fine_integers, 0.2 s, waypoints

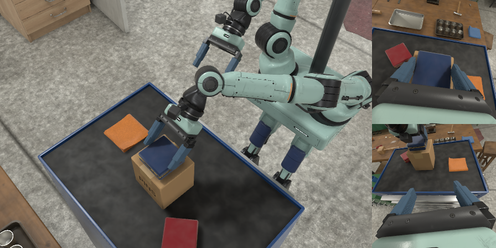R 324 -158 188, 81 13 -58, 16 -99 0, 94. L 622 -49 172, 72 -2 -70, -4 -100 0, 89. Camera 917 350 956, -41 -43 -80, -72 69 0
32435,-15755,18787,-27133,-2213,-14081,9400,62202,-4921,17166,28808,-541,12212,8874

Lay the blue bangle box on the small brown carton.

32434,-15749,18777,-27134,-2211,-14075,9400,62201,-4911,17165,28774,-666,12198,9400
